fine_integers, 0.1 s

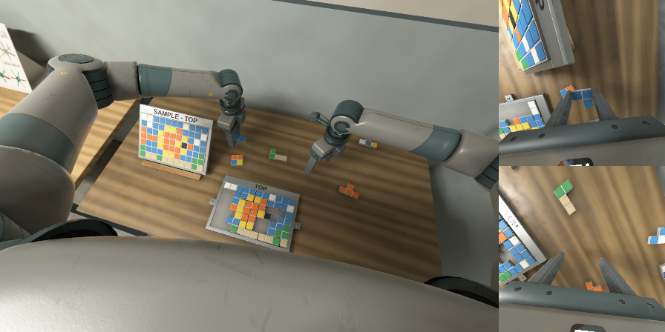R 529 -189 83, -1 1 -100, 69 -72 -1, 88. L 595 141 92, 1 0 -100, 98 -21 1, 48. Base. Head 9 62. Camera 121 9 771, 47 7 -88, 15 -99 0
52936,-18897,8269,-29089,-11666,47,8767,59480,14062,9158,24348,19760,186,4774,0,0,0,1489,10764

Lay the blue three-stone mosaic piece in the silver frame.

57861,-25563,8478,-30333,-8186,76,8728,51479,13436,9178,24215,20005,60,3781,4,4,1,1487,10764
